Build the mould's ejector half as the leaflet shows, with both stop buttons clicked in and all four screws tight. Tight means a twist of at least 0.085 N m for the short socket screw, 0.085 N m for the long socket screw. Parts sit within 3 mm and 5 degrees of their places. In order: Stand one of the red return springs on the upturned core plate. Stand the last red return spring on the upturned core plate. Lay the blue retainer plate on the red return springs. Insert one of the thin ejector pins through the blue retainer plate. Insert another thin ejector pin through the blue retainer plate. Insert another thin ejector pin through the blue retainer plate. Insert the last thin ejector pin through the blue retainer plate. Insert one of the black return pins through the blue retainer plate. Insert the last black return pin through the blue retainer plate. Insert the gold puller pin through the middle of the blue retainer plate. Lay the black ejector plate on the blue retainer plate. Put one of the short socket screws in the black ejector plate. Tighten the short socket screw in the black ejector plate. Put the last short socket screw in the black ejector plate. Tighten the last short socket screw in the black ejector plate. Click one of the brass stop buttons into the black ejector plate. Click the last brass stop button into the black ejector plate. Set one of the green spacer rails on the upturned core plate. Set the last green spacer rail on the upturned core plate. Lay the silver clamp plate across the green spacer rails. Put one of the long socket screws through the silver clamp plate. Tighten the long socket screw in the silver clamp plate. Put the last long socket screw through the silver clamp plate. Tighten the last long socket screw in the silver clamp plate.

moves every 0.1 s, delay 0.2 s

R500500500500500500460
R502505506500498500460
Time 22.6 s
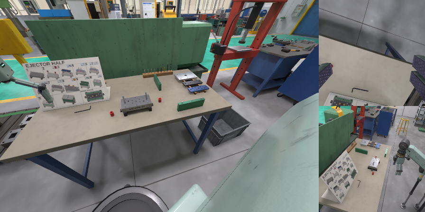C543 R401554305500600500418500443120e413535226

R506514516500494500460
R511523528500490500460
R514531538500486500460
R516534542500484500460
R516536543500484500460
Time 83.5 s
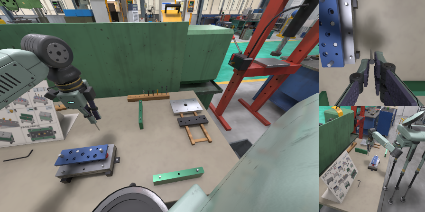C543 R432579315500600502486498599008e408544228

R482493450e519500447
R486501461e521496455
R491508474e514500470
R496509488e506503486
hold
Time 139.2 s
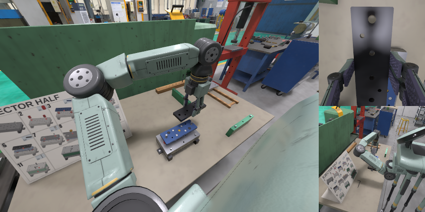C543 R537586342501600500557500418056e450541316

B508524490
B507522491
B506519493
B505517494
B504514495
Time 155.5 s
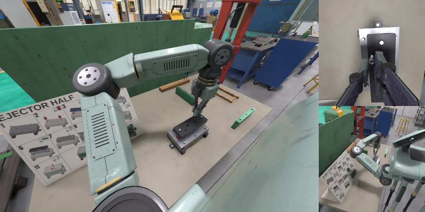C543 R543587337500600500550501414009e456541319

hold
R501504500501500502500
R502507500502500503500
R502509500502500503500
R500507500
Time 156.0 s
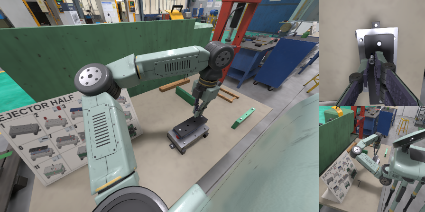C543 R544588337498600501550502413009e457541319

R499505500
hold
hold
hold
R500502500
R500505500
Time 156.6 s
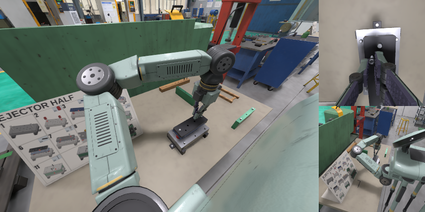C543 R544590337497600502550503413009e457541319

R500506500
R500506500
hold
R500501501500504500500
R500500501500523500500
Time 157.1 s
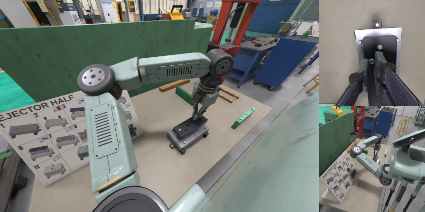C543 R544593337497600502550503413009e457542320

R500500502500545500500
R500500503500555500500
R500500504500559500500
R501500504500558500500e499515505
R501500503500557500500e499507502
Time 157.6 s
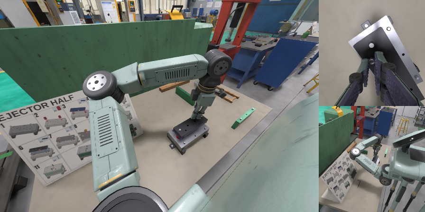C543 R543593338499600503478503403009e456551323

R502500503500557500500e499505501
R503500503500558500500e499501500
R503500502500559500500
R503500502501555500500e500497499
R502500502500535500500
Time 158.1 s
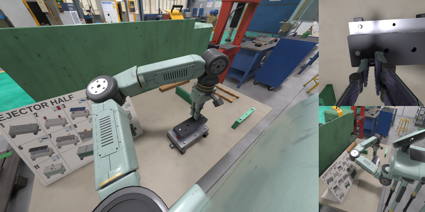C543 R544593339502600502405503470009e456554324

R501500501e499494498
Re499497499
R501500501501500499500
hold
hold
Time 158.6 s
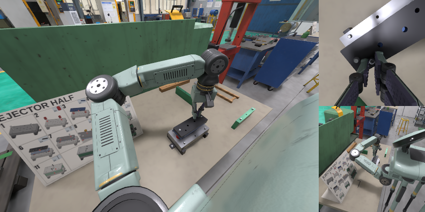C543 R545593339503600501400503501009e456552323

R500500501500499500510
R500500501500495500506
R499500500500476500500
R498500499500454500500
R497500498499442501500
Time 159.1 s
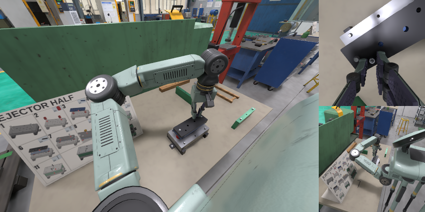C543 R545593339503600502401503488015e456551323

R497499498499441500500e500485493
R498499498499442500500e500492496
R498500497499440500500e500498499
R499500497499441500500e502498500
R500500497499440500500e500500500
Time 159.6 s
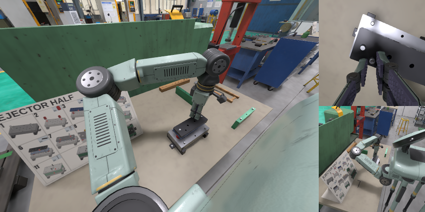C543 R543593338500600502461502408015e456544320

R501500497499441499500e500498499
R501500497499443499500e500505502
R500500498500463500500e500508504
R500500499500486500493
hold
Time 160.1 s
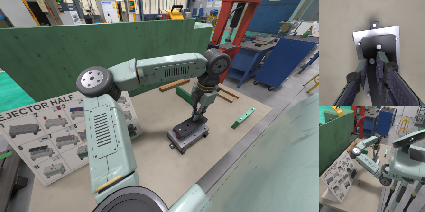C543 R543593337500600500552500415015e456545320

R500500500500505500500
R500500502500525500500
R499500503500545500497
R500500503500556500500
R500500504500560500500e502509504
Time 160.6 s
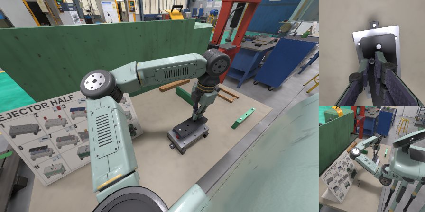C543 R543593337500600500525500403009e456549322

R501500504500561500500e502506503
R502500503500560500500e502501501
R502500503500559500500e502501501
R503500503500560500500e502498500
R503500502500560500500e503499501
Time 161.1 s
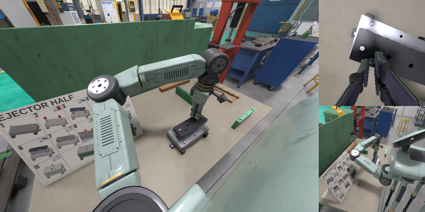C543 R544592339500600500427500432009e457552324

R503500502500555500500
R502500501500536500500
R501500501500515500506
hold
R500500500500495500500
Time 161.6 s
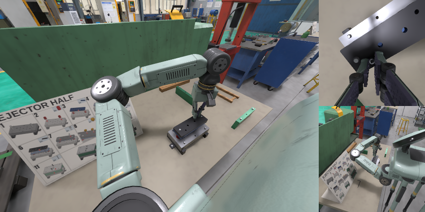C543 R545593339500600500400500501010e459554325

R499500500501475500500
R498500499501454500500
R497500498500443500500
R497500498500441499500
R497500498500441499500
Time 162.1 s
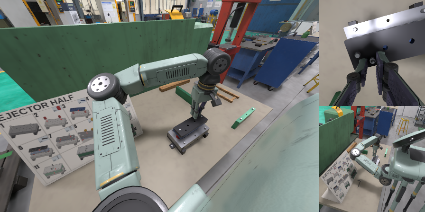C543 R544593339499600500414500449015e457549323

R498500497500440500500e496492495
R499500497500441500500e498496497
R500500497500441500500e499500500
R500500497500440500500e499501500
R501500497500445500500e500502501
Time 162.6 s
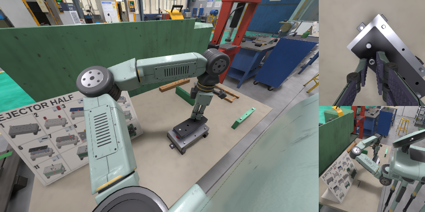C543 R543593338500600500504500400015e456543319

R501500498500465500500
R501499499500486500500
hold
hold
R500500500500501500493
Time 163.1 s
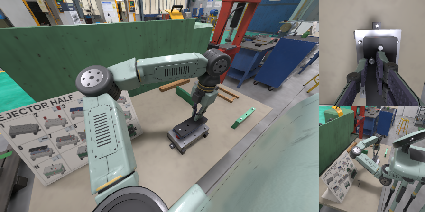C543 R544593337500600500554500416015e456543320

R499500500500505500500
R499500501500524500500
R499501502500545500500
R499501503500556500500
R500501504500560500497
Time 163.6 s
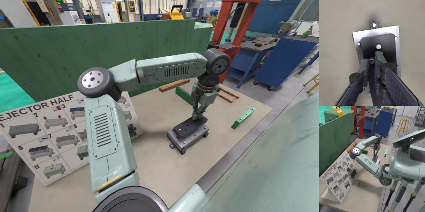C543 R543592337500600500525500403008e456547321

R500501504500560500500e502511505
R501501503500560500500e502506503
R502501503500559500500e502498500
R502501503500560500500e504502502
R503501502500560500500e503496500
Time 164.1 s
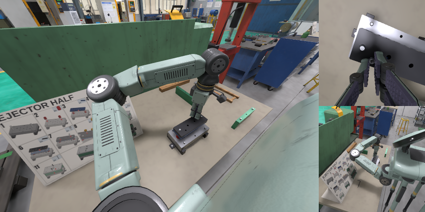C543 R544593339500600500427500432008e457552324

R503501502500556500500
R502501501500536500500
R501501501500515500507
hold
R500501501501495500500
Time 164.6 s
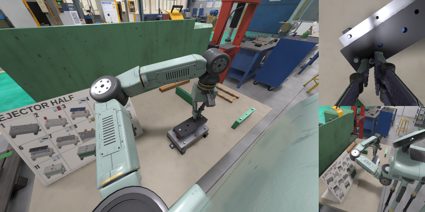C543 R545593339500600500400500501008e458554325

R499501500500475500500
R497500499500454500500
R497499499500442500500e494476488
R497500498500441500500
R498500497500441500500e496487493
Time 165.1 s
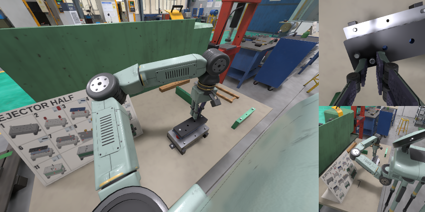C543 R544593339500600500414500449015e457548322

R498500497500440500500e497494496
R499500498500441500500e498502500
R499500497500441500500e498498498
R500500497500441500500e499501500
R501500497500445500500e500496498
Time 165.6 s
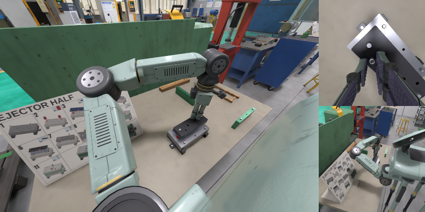C543 R543593338500600500504500400015e456544320

R501500498500464500500
R500499499500486500500
hold
hold
R500500500500501500493
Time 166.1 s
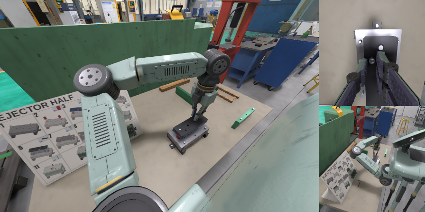C543 R543593337500600500554500416015e455542319

R500500500500505500500
R500500501500524500500
R499501503500545500500
R500501504500557500497
R500501504500559500500
R501501504500559500500e503515507
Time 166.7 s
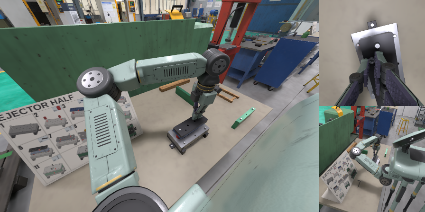C543 R543593337500600500513500401008e456548322

R502501504500560500500e503507504
R502501503500559500500e502500501
R503501503500560500500e502500501
R503501502500559500500e503505503
R503501502500555500500e502498500
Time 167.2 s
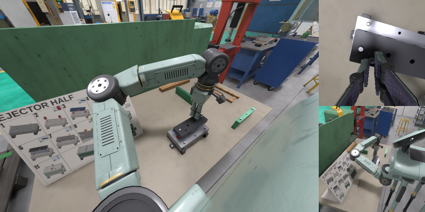C543 R544593339500600500419500441008e457552324

R502501501500536500500
R501501501501515500507
hold
R500501501500495499500
R499501501500475500500
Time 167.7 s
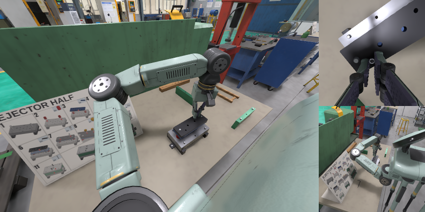C543 R545593339499600500400499501008e458552324

R498501500500454500500
R497501499501443500500
R497501499501439500500
R497501498500438500500e496489494
R498500497500440500500e497502500
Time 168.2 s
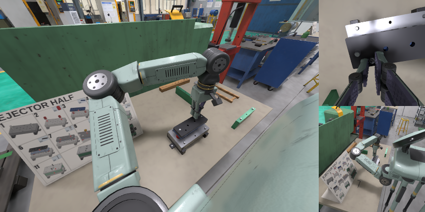C543 R544593339500600500419500441015e456544320

R499500497500441500500e498501500
R500500497500439500500e499503501
R501499497500441500500e499497498
R501501497500444500500e500502501
R500500498500465500500e500505502
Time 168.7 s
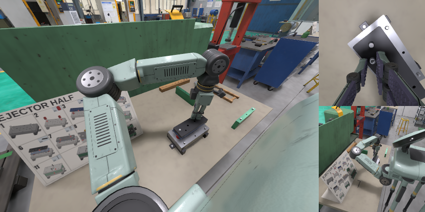C543 R543593338500600500515500401015e456544320

R500500499500486500500
hold
hold
R500500500500500500493
R500500500500504500500
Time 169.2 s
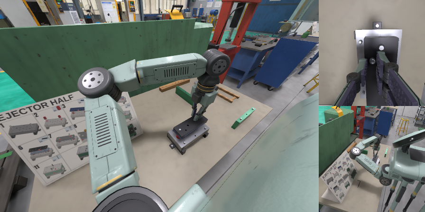C543 R543593337500600500554500416015e456545320

R500500501500524500500
R499500503500546500500
R500500504500557500497
R500500504500560500500e502513506
R501500504500559500500e502506503
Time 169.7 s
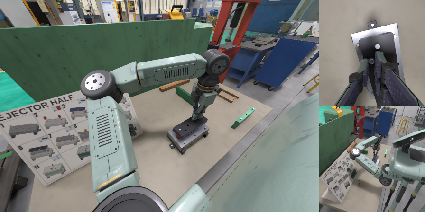C543 R543593337500600500513500401009e456551323

R502500503500560500500e502500501
R502500503500560500500e502500501
R503500503500559500500e503502502
R503500502500559500500e502500501
R503500502500556499500
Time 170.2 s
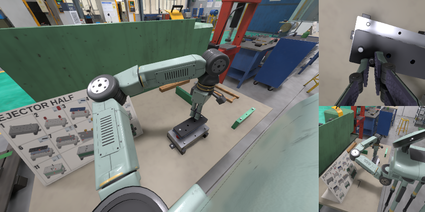C543 R544593339500600500420500440009e458553324

R502500501500535500500
R501500501500513500506
hold
R500499500500495499500
R499499499500476500500
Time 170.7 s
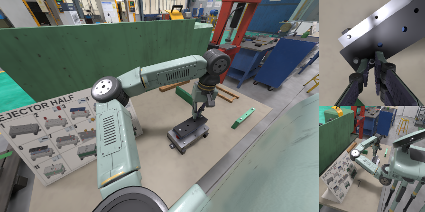C543 R545593339500600500400500501013e459554325

R498500499500455500500
R497500499500443500500
R497500498500440500500
R498500497500440500500
R498500497500441500500e497490494
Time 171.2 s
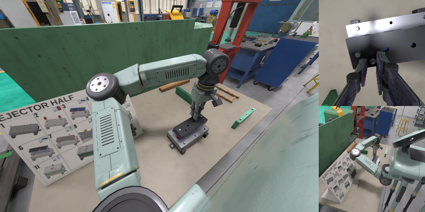C543 R544593339500600500420500440015e457547321

R498500497500439500500e498498498
R499500497500441500500e498500499
R501500497500440500500e500502501
R501500497500445500500e500501500
R501500498500463500500
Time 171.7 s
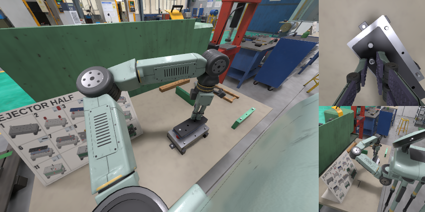C543 R543593337500600500514500401015e456544320

hold
R500499500500498500500
R500500500
R500500500500500500493
hold
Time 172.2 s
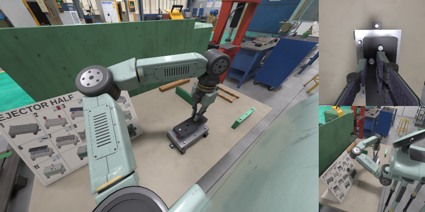C543 R544593337500600500554500416015e456543319

R500500500500505500500
R499500501500524500497
R499500502500545500500
R499500503500557500500
R500500503500560500500
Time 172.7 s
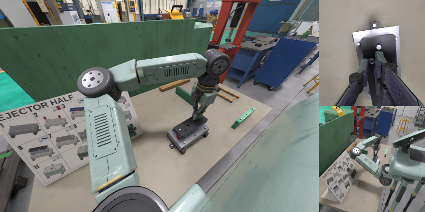C543 R543593337500600500524500403009e456547321

R500500503500559500500e502508504
R501500503500559500500
R502500503500560500500e502500501
R502500503500561500500e503502502
R503500502500560500500e502495499
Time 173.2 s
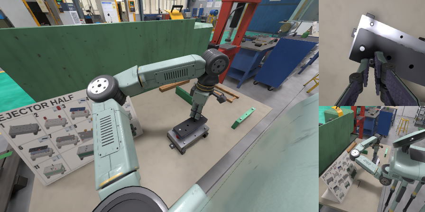C543 R544593339500600500426500432009e457553324

R503500502500556500500e503497500
R502500502500535500500
R501500501500514500506
hold
R500500501501496500500
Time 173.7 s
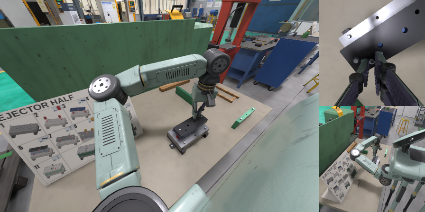C543 R545593339500600500400500500010e458552324

R499500500501476500500
R497500499500454500500
R496500498500443500500
R497500498500440500500
R498500498500441500500e497492495
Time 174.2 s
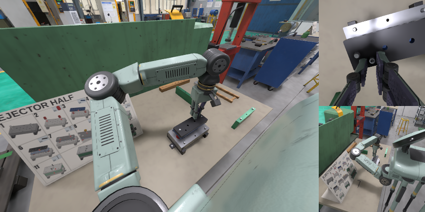C543 R544593339500600500414500448015e457547321

R499500498500441499500e497496497
R499500497500440499500e498501500
R499500497500441500500e499499499
R500500497500441500500e500502501
R501500497500444500500e501501501
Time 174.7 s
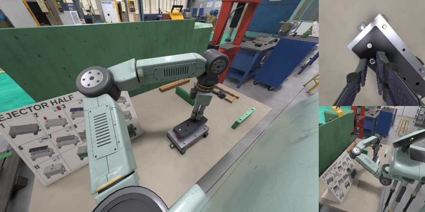C543 R543593338500600500503500400015e455544320

R501500498500464500500
R501500499500486500500
hold
R500500500
R500500500500500500493
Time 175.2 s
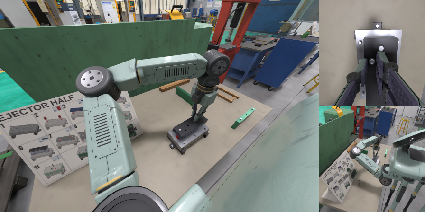C543 R544593337500600500554500416015e456544320

hold
R500500500500505500500
R499500501500525500500
R499500502500545500497
R499500503500557500500e503525511
R500500503500559500500e503521509
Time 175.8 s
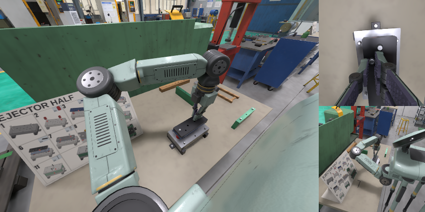C543 R543593337500600500533500406009e456547321

R500500504500560500500e502509504
R501500504500559500500e503505503
R502500503500560500500e502498500
R502500503500560500500e503500501
R502500502501559500500e502495499
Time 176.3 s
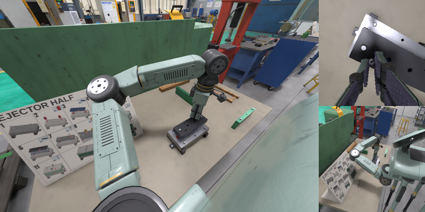C543 R544593339500600500434500425009e457553324

R503500502501556500500
R502500502500536500500
R501500502500514500506
hold
R500500501500495500500
